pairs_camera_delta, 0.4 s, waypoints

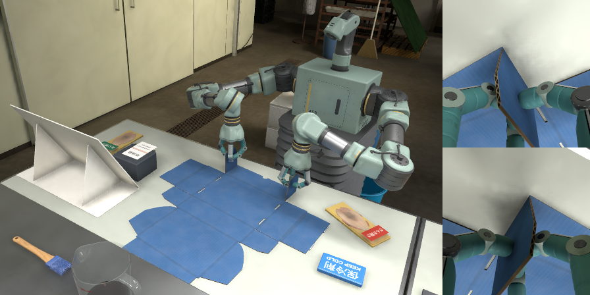R 41 45 1455, 1 89 45, 79 27 -55, 1, tips 0 -11 132, 6 4 132, -6 4 132. L 241 130 1320, -10 84 53, 78 40 -48, 1, tips 0 11 132, 7 -4 132, -5 -4 133. Base. Camera 803, 4 -87 -49

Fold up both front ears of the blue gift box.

R: position x=+36 y=-12 z=+23 rotation rx=+0.0 ry=+3.3 rz=+1.9 grip=-1 thumb thumb_x=+0 thumb_y=+7 thumb_z=-5 index index_x=-10 index_y=-6 index_z=-8 middle middle_x=+10 middle_y=-6 middle_z=-8 | L: position x=+25 y=-6 z=+12 rotation rx=-0.1 ry=+3.3 rz=+1.8 grip=-1 thumb thumb_x=+0 thumb_y=-8 thumb_z=-5 index index_x=-9 index_y=+6 index_z=-7 middle middle_x=+10 middle_y=+7 middle_z=-9
